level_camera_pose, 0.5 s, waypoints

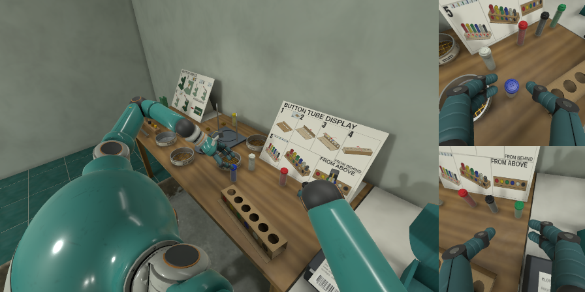R 270 485 386, 40 74 54, 81 -1 -59, 55, tips 0 -37 145, 12 36 147, -12 36 147. L 13 533 660, 71 71 -2, -3 1 -100, 47, tips 0 33 145, 12 -32 147, -12 -32 147. Base. Camera 646, -4 57 82, 100 6 0
R567621347540574554581499441055t500500500i500500500m500500500 L503633415571571498497501400047t500500500i500500500m500500500 B500500500

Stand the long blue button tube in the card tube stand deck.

R567621347540574554581499441056 L504640414571571498497501400032t500493500i500509500m500509500
